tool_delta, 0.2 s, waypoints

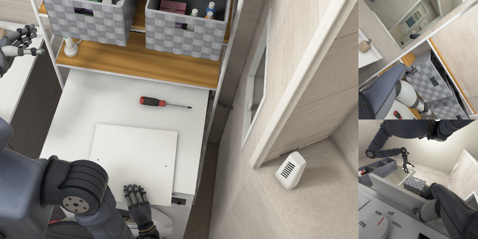R -107 1434 505, -36 1 93, -11 -99 -3, 3, tips 15 35 124, 21 54 126, 5 53 126, -12 51 121, -27 49 109. L -359 932 770, 91 3 42, 42 -20 -89, 96, tips 15 12 123, 21 -106 124, 4 -106 125, -13 -107 122, -28 -104 102. Camera 1442, 5 87 49, 100 -6 0

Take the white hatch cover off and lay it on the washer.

R500499500501500500497t499505498i499497498m500499499r500500499 L500500501500500500500
